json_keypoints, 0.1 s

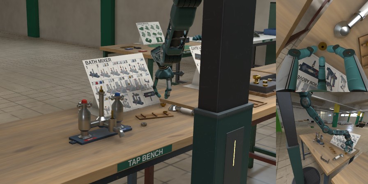R 488 -340 923, 0 0 -100, -21 98 0, 30, tips 0 -23 153, 21 12 153, -20 11 153. Base. Camera -959 1276 1465, 69 -68 -24, -70 -72 1
{"arm": {"points": [487.8, -340.5, 1043.4, 492.9, -364.5, 923.3, 482.6, -315.7, 923.5], "thumb": [0.0, -23.2, 152.8], "index": [20.6, 11.9, 152.5], "middle": [-19.7, 11.4, 152.5]}, "base": [0.0, 0.0, 0.000]}

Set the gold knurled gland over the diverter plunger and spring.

{"arm": {"points": [489.2, -340.9, 1042.5, 494.3, -365.2, 922.4, 483.9, -316.0, 922.6], "thumb": [0.0, -23.0, 152.3], "index": [21.3, 12.7, 152.5], "middle": [-19.6, 11.5, 152.2]}, "base": [-0.6, 0.0, -0.002]}
